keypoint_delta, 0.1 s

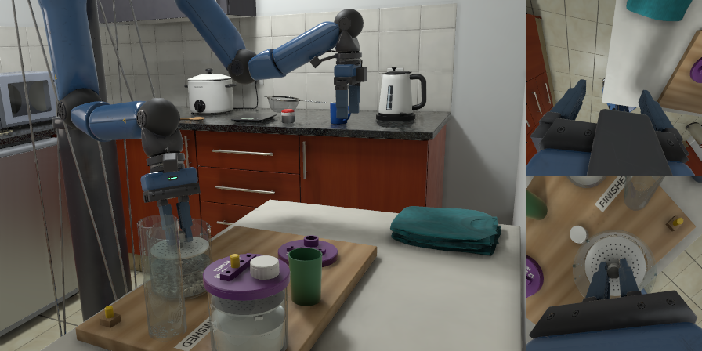R -167 334 874, 14 95 -28, -89 0 -45, 20. L 220 177 1353, 0 100 0, -44 0 -90, 94. Base. Camera 456, -1 25 97, 100 4 0

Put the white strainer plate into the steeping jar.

R500500500512501506489501494 L500500500 B500500500
